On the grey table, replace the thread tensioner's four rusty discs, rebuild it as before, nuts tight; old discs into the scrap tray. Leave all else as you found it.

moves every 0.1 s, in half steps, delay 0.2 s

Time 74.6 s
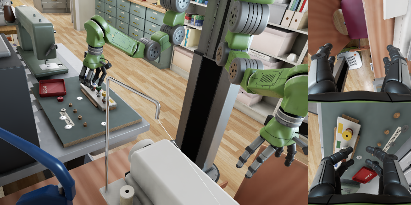C531 R449622479490599506440499420030t519477646i518523647m482523646r482477646e505591523 L593612366500600500407500462126t518574647i518426647m482426647r482574647e592573439

R529506516503534499500
R514504509502516501500
R505500504
hold
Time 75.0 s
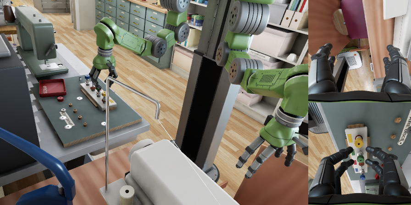C531 R457623483492599512415499447030t519477646i518523647m482523646r482477646e512588528 L593612365500600500407500462126t518574647i518426647m482426647r482574647e592573439

hold
R504506506499542497500
R511512506499586497500
R513520504500600500500
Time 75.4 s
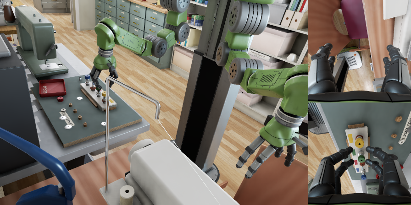C531 R458623483493599512413500451030t519477646i518523647m482523646r482477646e513587528 L593612365500600500407500462126t518574647i518426647m482426647r482574647e592573439

R514526502500594500500
R510528503500560500500
R503524503
R499516502
